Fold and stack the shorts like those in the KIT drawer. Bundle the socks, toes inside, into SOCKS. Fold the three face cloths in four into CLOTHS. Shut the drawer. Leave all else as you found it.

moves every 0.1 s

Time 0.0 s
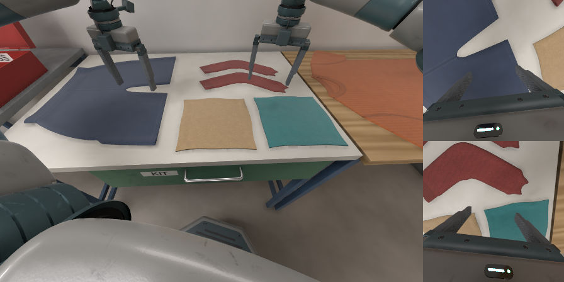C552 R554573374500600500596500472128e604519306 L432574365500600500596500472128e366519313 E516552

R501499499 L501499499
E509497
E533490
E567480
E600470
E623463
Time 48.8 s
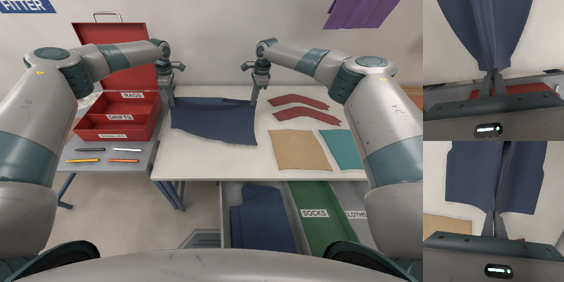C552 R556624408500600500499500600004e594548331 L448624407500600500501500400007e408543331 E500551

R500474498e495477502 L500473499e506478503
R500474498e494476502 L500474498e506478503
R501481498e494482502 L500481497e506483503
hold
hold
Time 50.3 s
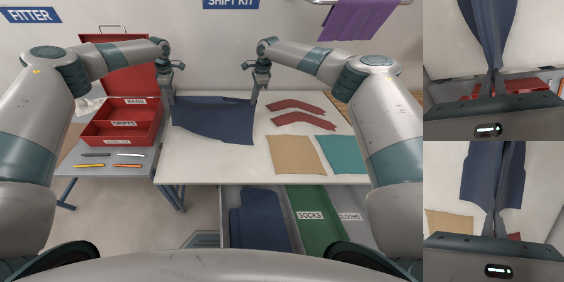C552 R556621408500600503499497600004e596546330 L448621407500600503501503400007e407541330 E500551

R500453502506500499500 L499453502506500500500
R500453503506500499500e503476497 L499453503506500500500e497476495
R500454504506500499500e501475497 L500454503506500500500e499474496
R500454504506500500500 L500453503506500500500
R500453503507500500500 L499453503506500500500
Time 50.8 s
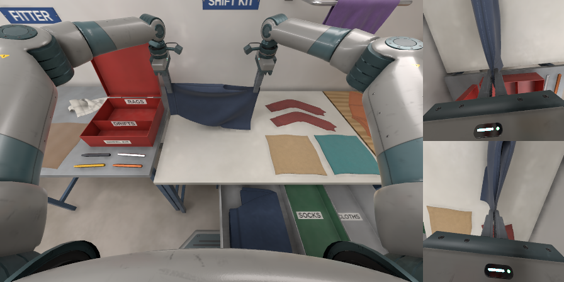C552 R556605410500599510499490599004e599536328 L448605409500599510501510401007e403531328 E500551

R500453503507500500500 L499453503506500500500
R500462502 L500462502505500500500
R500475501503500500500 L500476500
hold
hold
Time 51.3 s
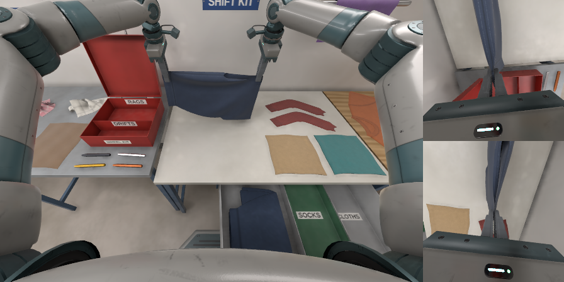C552 R556590411500599517499483598004e601530327 L448590410500599517501517401007e402525326 E500551

L500498499
hold
hold
hold
L500498498
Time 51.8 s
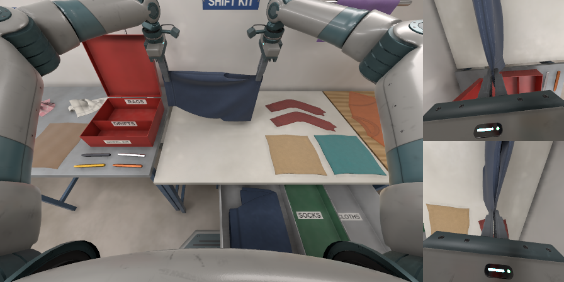C552 R556590411500598517499483598004e601530327 L448590410500599517501517401007e402525326 E500551

L500498498
hold
hold
hold
hold
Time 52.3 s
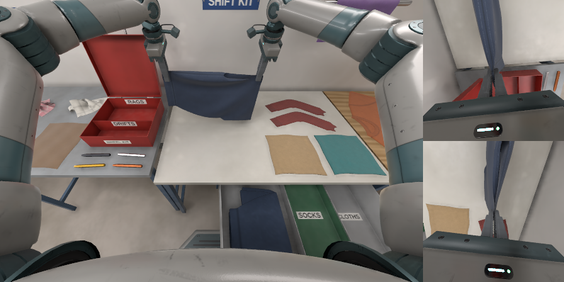C552 R556590411500598517499483598004e601530327 L448590410500599517501517401007e402525326 E500551

hold
hold
hold
hold
hold
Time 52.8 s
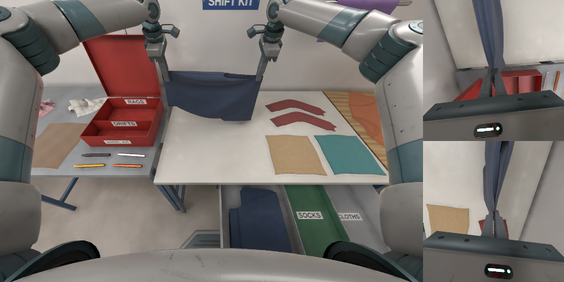C552 R556590411500598517499483598004e601530327 L448590410500599517501517401007e402525326 E500551

hold
hold
hold
hold
hold
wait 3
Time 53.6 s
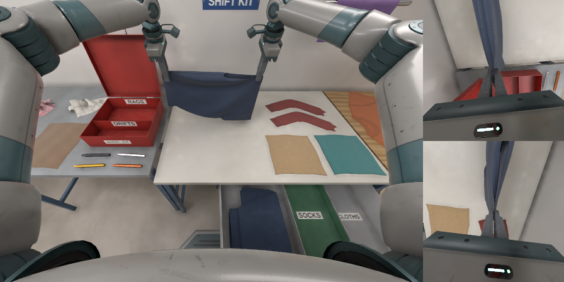C552 R556590411500598517499483598004e601530327 L448590410500599517501517401007e402525326 E500551

R501503492502500500500 L500502491502500500500
R501507486 L500506485
R501511480503500500500 L500510480503500501500
R500512478503500500500e519505492 L499511478503500500500
R500513477503500500500e519504491 L500513477503500500500
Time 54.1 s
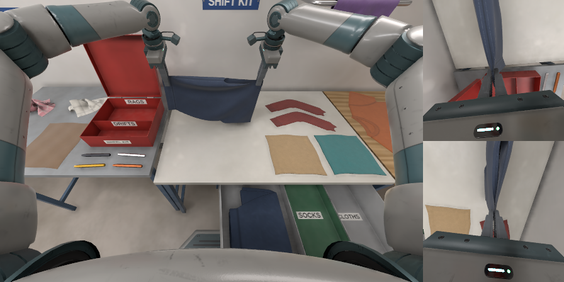C552 R556594406500598521499479598004e607531324 L448593405499598520501520402007e396525324 E500551

R500514477503500500500 L499514477503500500500e482504492
R500515477503500500500 L500516477503500500500e484502492
R501516476503500500500 L500516476503500500500e484503492
R501518475504500500500 L500517475504500500500
R501519474504500500500 L500518474504500500500
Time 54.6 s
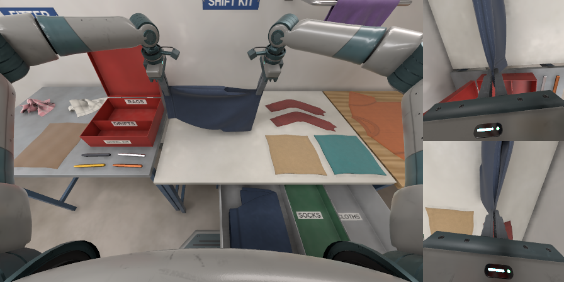C552 R556600397500597526499474597004e616533320 L448600396499597525501525403007e388526320 E500551

R500520473505500500500 L500520473505500500500
R500521473505500500500 L500522473505500500500
R500523472505500500500 L500523472505500500500
R500524472505500500500 L500524472505500500500
R501525471505499500500 L500525471505500499500
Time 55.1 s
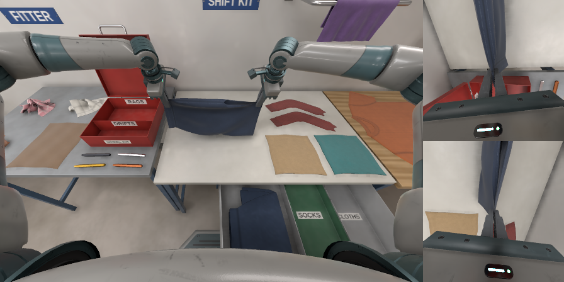C552 R556610387500595532499468595004e624538315 L448610386499595532501532405007e380530316 E500551

R501526471505499500500 L500526470505500500500
R500526471505500500500e514513490 L500526470505500500500e488512494
R500527471505500500500 L500526471505500500500e490513495
R500526471505500500500 L500526471505500500500e490514495
R501526471505500500500 L499527471505500500500e490516495
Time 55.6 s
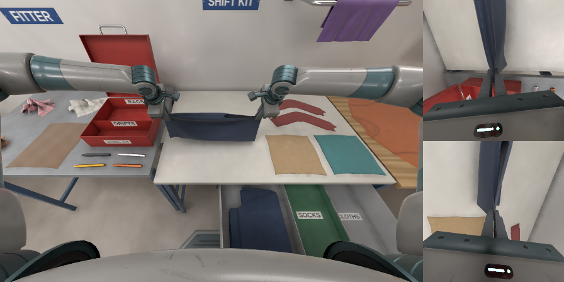C552 R556621376500592539499461592004e630543311 L448621374499592539501539408007e375535313 E500551

R501525472505500500500 L500525472505500500500
R501525473505500500500 L500525473505500500500
R500524474506500500500 L500524474505500500500
R500524474506500500500 L500523474505500500500
R500524474506500500500 L500524474505500500500
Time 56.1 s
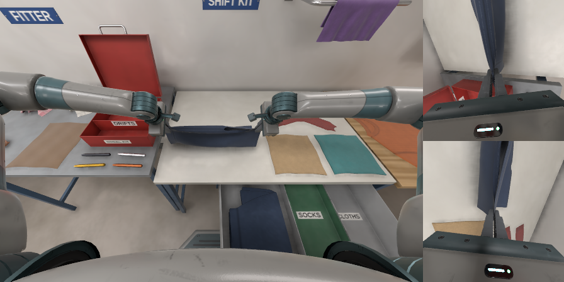C552 R557631366500589546499454589004e634550308 L448631364499589545501545411007e372542312 E500551

R501524475505500500500 L500524474505500500500
R500524475505500500500 L500524475505500500500
R500524475505500500500 L500524475505500500500
R500524475505500500500 L500524476506500500500
R501523476505500500500e502522494 L500523476506500500500
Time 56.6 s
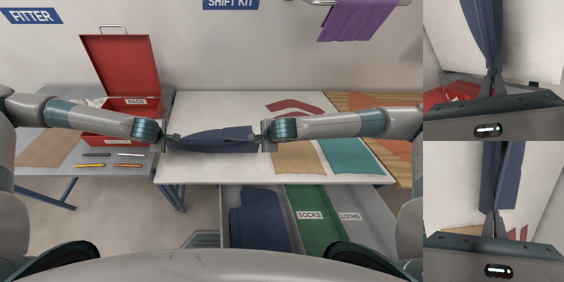C552 R557641356500585552499448585004e637560305 L448641355499586552501552414007e370552311 E500551

R501521477505500500500e502521494 L500522477506500500500
R501520478506500500500e500520495 L500520478505500500500
R500519480506500500500 L500519479505500500500
R500517481506500500500 L500516480505500500500
R500515482505500500500 L500514481505500500500
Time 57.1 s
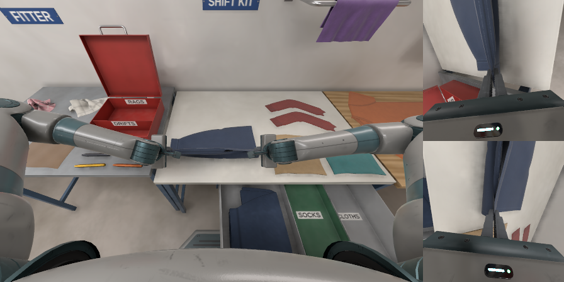C552 R557650348500581558499442581004e637568302 L448649347499582558501558418007e370562310 E500551

R500513482504500500500 L500513482504500500500
R501512483503500500500 L499513483503500500500e503515499
R501511484503500500500 L500512484503500500500e503515499
R501510485503500500500 L500510485503500500500
R500509485503500500500 L500509486504500500500
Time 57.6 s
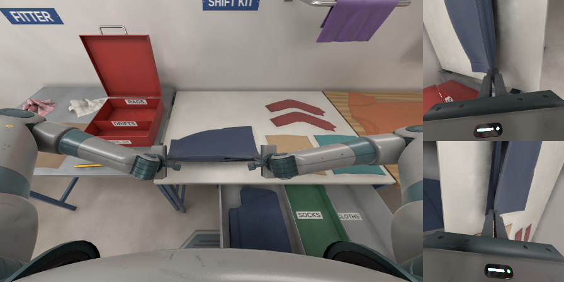C552 R557655342499579562499438579004e638575300 L448655340499579561501561421007e371570309 E500551

R500508486504500500500 L500507487
R500507488 L499506488503500500500
R500504491 L500504491
L499502494
L499500497501500501500
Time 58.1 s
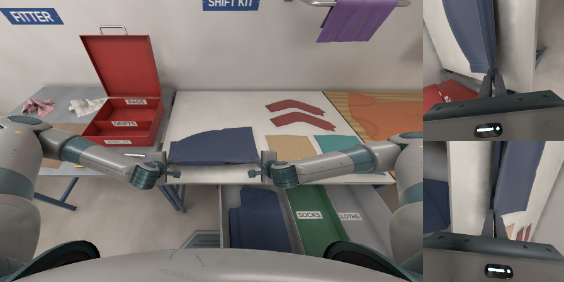C551 R557657339499577564499436577004e638579298 L448657337500577564501564423007e371575308 E500551

hold
hold
L500499499
hold
R500499499501501500510 L500499499500500500505
R500499499501501500508
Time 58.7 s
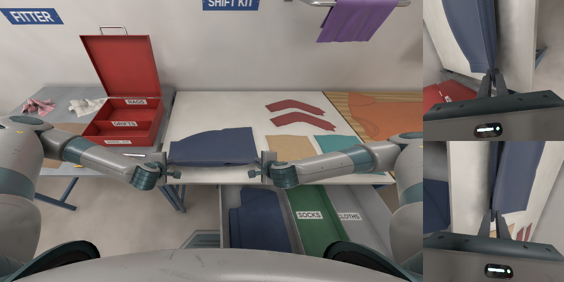C552 R557657338499577564499436577013e638579298 L448657337499577564500564423011e371575308 E500551

hold
hold
hold
hold
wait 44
R500499499500500500512 L500499499500500500512
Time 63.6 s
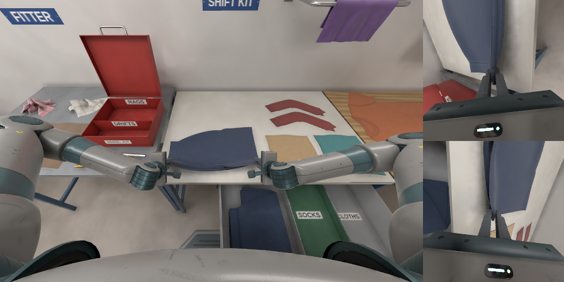C551 R557657338500576565499435576012e638580298 L448657337499577564500564423012e371575308 E500551

hold
hold
hold
R500499500500500500512 L500500499500500500512
hold
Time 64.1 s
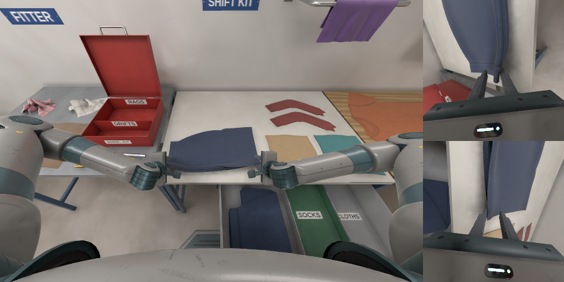C551 R557657339500576565499435576036e638580298 L448657337499577564500564423036e371575308 E500551

hold
hold
R500499497498500500500 L499498498499500500500
R501498494495500500500 L499497495495500500500
R502496491492499500503 L498495491492500500503
R503492487490500500500 L497492487490500500500
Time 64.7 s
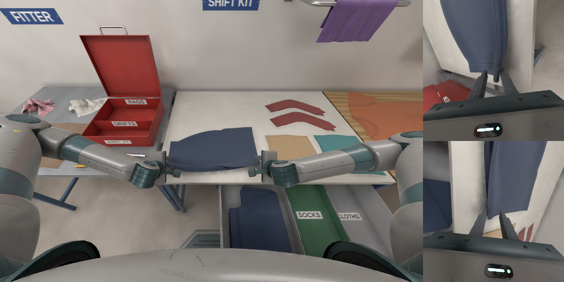C552 R557657337500579561499439579036e638578298 L448656336499579561500561421039e371573308 E500551

R504489484489500500505 L496489484490500500500
R505486481489500499500 L495485482489500499500e493476498
R505483482489500499500 L496483482489500499500
R504481485489500500500 L496481485489500500500
R504480489488500500507e505472502 L496480488488500500509
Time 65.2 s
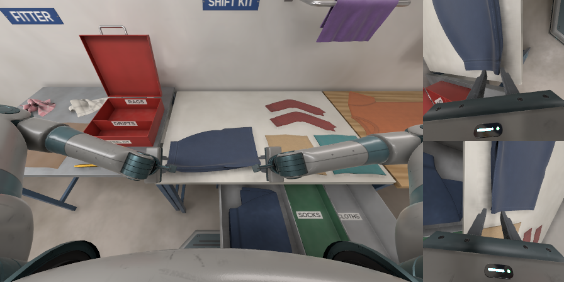C551 R559652332500587550499450587041e641570298 L447652330500587550501550413039e367564307 E500551

R503479492487500500500e503469504 L497479492486500500500
R502476494485500500506 L497476494485500500510
R502472495484500500500 L498472495484500500500
R501468496483500500506 L498468496483500500506
R501465497483500500500 L499465497483500500500
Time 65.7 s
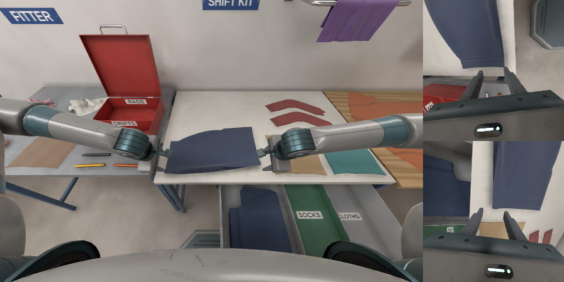C552 R560642329500595530499470595060e642557299 L445641327499595530500530405060e365550306 E500551

R500468498486500500500 L500469498486499500500
R500479498491500500500 L501479498
L500490498495500500500
L500496498
R500498499
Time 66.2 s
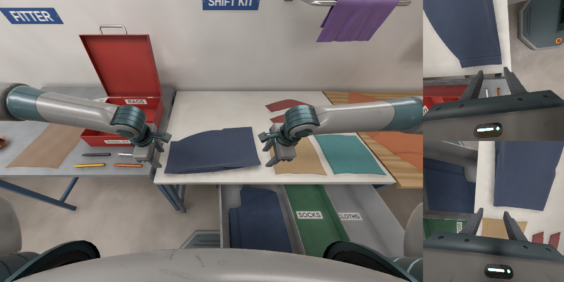C552 R560634328500598518499482598060e642550300 L445633327499599517501517401060e365542306 E500551

hold
R499499501500501500506 L501499499500499500506
R494499512500507501500 L508500499501493499500
R489499524500514502506 L515500500501486497507e514501513
R485500534500519503500 L522500500500481496500
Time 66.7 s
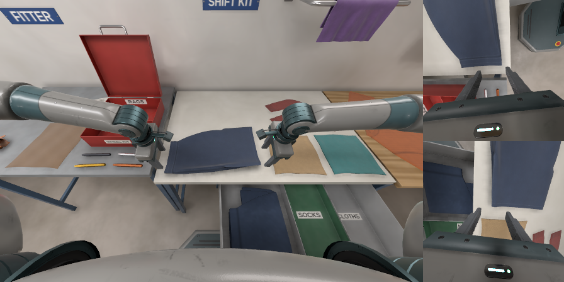C551 R559634332500598518505482598071e640550302 L447633327499598517507517402070e367542308 E500551

R483500537500521504505 L524500500500479496506
R482500537500522504500 L526500500500478496500
R482499536501522504506e478502521 L527500499500478496505
R481500534501522504500e477501521 L528500500500478496500
R480500533501522504505 L528501500500478496506
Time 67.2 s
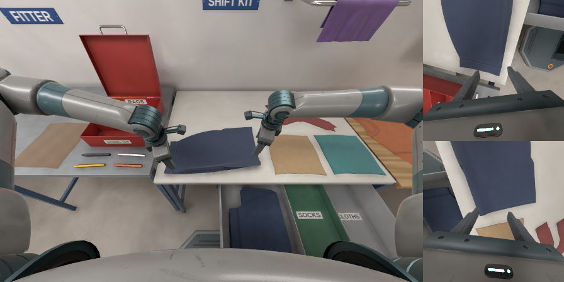C552 R552634346500598517535484592082e631551310 L457634327499599517537516408081e376544315 E500551

R479500532501522504500 L529501500500478496500
R478501531501522504506 L529501501500478496506
R478501529501522504500 L530501501501478496500
R478501528501522504505 L530501501501478496505
R478501527501522504500 L531501501501478496500
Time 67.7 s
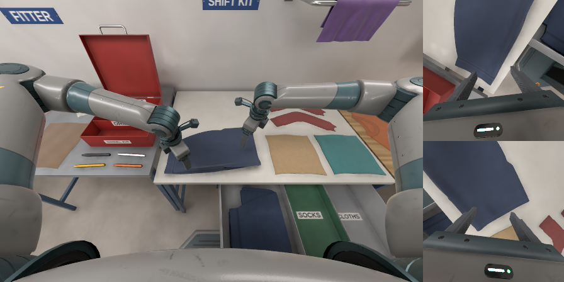C552 R544635359501598518562486577098e621553318 L469634328499598517564514424098e388548323 E500551

R477501526500522504506 L531501501500478496506
R477502524500522504500 L532502501500478496500
R476501523501522504505 L532502502500478496505e531510514
R475501521501522504500 L532503502500478496500e532509513
R475502520501522504505 L534503503501478495505
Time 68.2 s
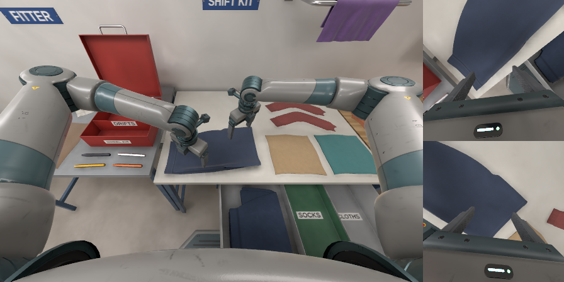C552 R534636369501599517583490554109e611556324 L482636329499599517585510448109e400552329 E500551

R473505519501521504500 L536504505501479496500
R470507519501520504504e468508514 L539507509501480496504
R467511519501519504500 L543512514500481496500
R465515519501519504505 L545516519500481496505
R465520517501519504500 L545520521500481496500
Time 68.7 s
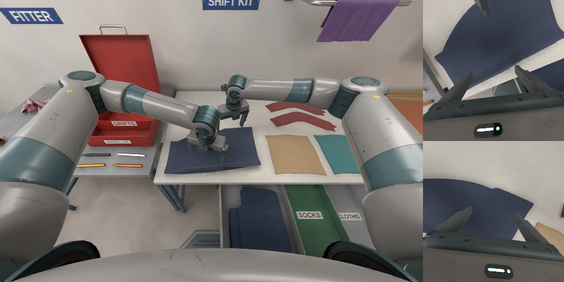C552 R522639377500598517596495528123e598560330 L498639333499599517596505474123e416558334 E500551

R466523514501519503504 L542523521501481496504
R473524510501519503500 L534524517501481496500e532523502
R479525507501518503500 L526525513501483496500e524522500
R488527504501513503500 L515527508501487497500e514522498
R494528501 L507529504e507521497
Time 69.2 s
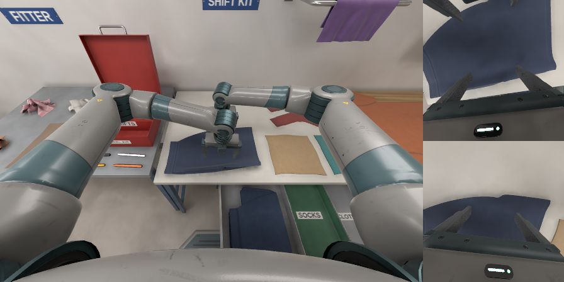C552 R512650382501598518600499503127e586568332 L511649340499599517600501499127e428568335 E500551

R498528500 L502529501
R499527499 L500527499
R499522499500500500500 L500522499
R500517499 L499517499
R500511499 L499512499
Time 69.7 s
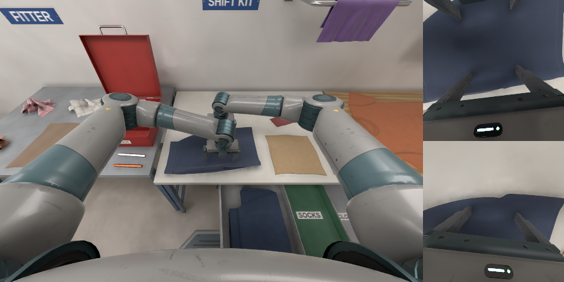C552 R511660382500598518600500501127e584574331 L511660341499598517600500501127e429575333 E500551

R500508499 L499508499
L500504499
hold
hold
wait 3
L499500501
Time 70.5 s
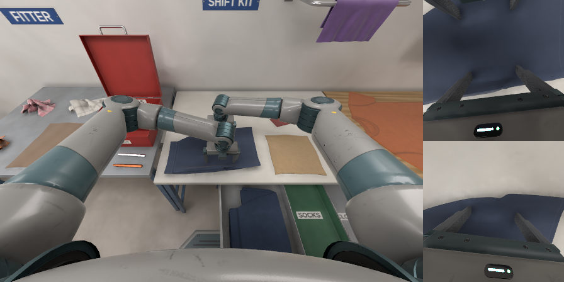C552 R511662382500598518600500501127e584576331 L511662341500598517600500501127e429576333 E500551

hold
hold
hold
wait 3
R500501499 L500501500
R500501499500500500491 L500502500500500500490
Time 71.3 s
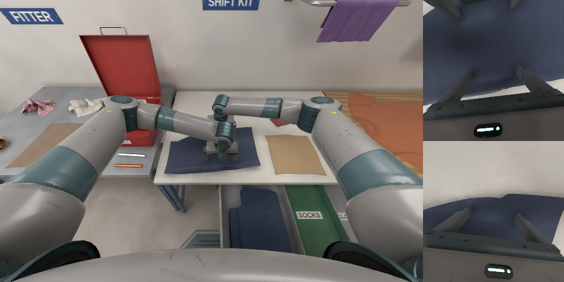C552 R511662382500598518600500501127e584576331 L511662341500598517600500501127e429576333 E500551

R500502499 L500502500500500500490
hold
hold
R500501499500500499492 L499501499500500500493
hold
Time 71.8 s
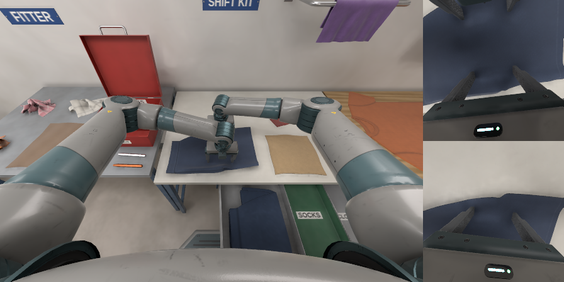C552 R511662382500598518600500501111e584576331 L511663342500599517600500501111e429576333 E500551

R500501499500500500490 L499501499500500500490
R501501499500500500490 L500501499500500500490
R501501499500500500493 L500501499500500500493
hold
R500501499500500500490 L500501499500500500490
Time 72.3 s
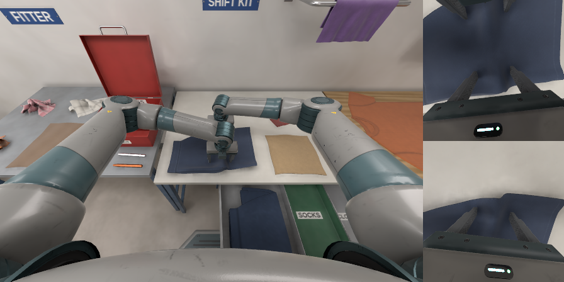C552 R511662382500598518600500501085e584576331 L511663342500599517600500501085e429576333 E500551

R500501499500500500490 L500501499500500500490
hold
hold
R500501499500500499493 L500501499500500500493
hold
hold
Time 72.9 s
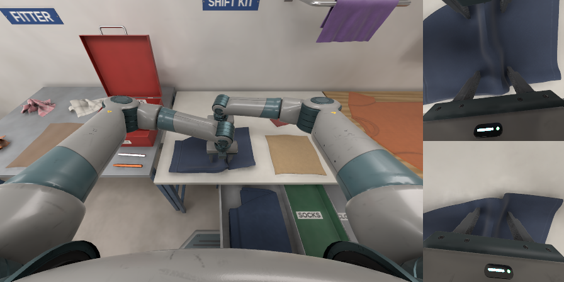C552 R511662382500598518600500501078e584576331 L511663342500599517600500501078e429576333 E500551

hold
R500501499500500500490 L499501498500500500490
R500501499500500500490 L499501498500500500490
hold
hold
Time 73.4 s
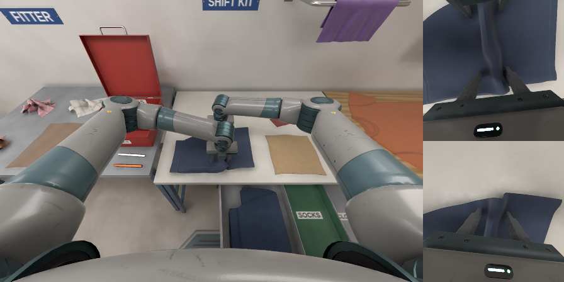C552 R511662382500598518600500501068e584576331 L511663342500599517600500501068e429576333 E500551

R500501499500500500493 L500501499500500500493
hold
hold
hold
R501501499500500500490 L500501499500500500490
R501501499500500500490 L500501499500500500490
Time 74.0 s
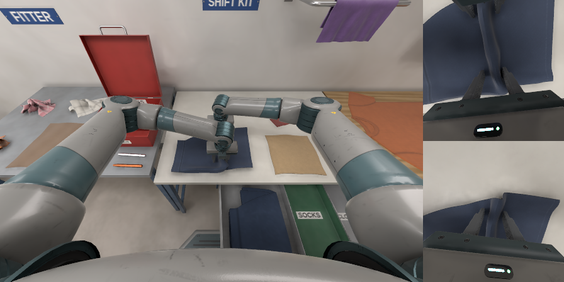C552 R511662382500598518600500501052e584576331 L511663342500599517600500501051e429576333 E500551

hold
hold
R500501499500500500493 L499501498500500501493
hold
hold
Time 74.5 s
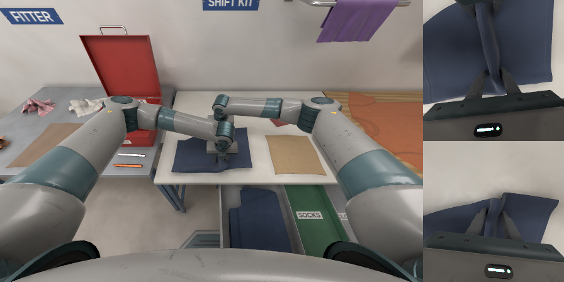C552 R511662382500598518600500501045e584576331 L511663342499599517600500501045e429576333 E500551

L500501499
hold
hold
R500501499500500499491 L500501499500500500492
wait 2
L499501498
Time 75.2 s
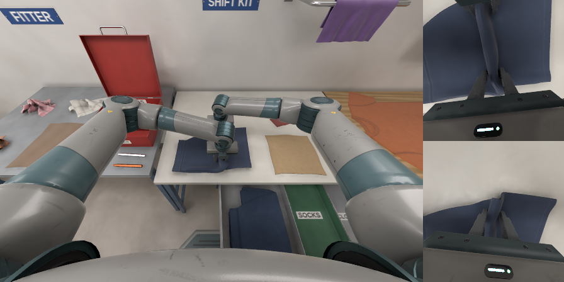C552 R511662382500598518600499501036e584576331 L511663342499599517600500501037e430576333 E500551

R500501499500500500493 L499501498500500500492
hold
hold
R501501499500500500492 L500501499500500500492
hold
